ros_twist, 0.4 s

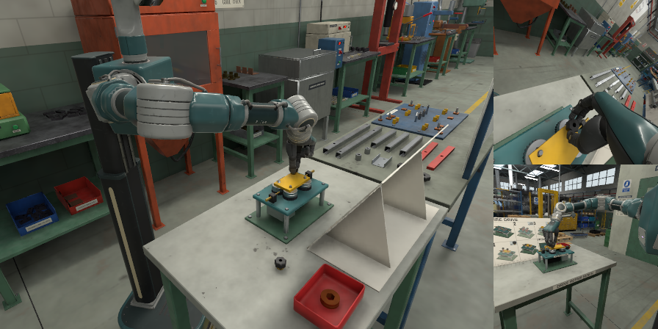R 542 -58 140, -1 0 -100, 7 100 0, 19, tips 14 29 124, 25 63 125, 7 63 125, -10 41 58, -21 40 52. Base. Camera 584 -860 566, -20 86 -46, 98 21 -3

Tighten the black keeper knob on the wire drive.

twist: {linear: {x: -0.001, y: 0.004, z: -0.002}, angular: {x: 0.01, y: 0.01, z: -1.31}}
gripper: {position: 0.004}
thumb: {thumb_x: 0.000, thumb_y: 0.000, thumb_z: 0.000}
index: {index_x: 0.000, index_y: 0.000, index_z: 0.000}
middle: {middle_x: 0.000, middle_y: 0.000, middle_z: 0.000}
ring: {ring_x: -0.001, ring_y: 0.004, ring_z: -0.006}
little: {little_x: -0.001, little_y: 0.002, little_z: -0.002}
cmd_vel: {linear: {x: 0.000, y: 0.000}, angular: {z: 0.000}}
